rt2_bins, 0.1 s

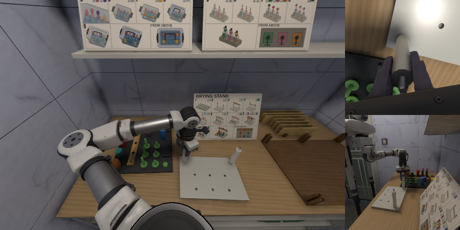R 582 -67 118, 0 0 -100, -90 -44 0, 24. Base. Camera 255 -1 632, 76 -1 -65, -1 -100 0

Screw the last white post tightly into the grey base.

0 128 128 128 128 126 127 176 128 128 128
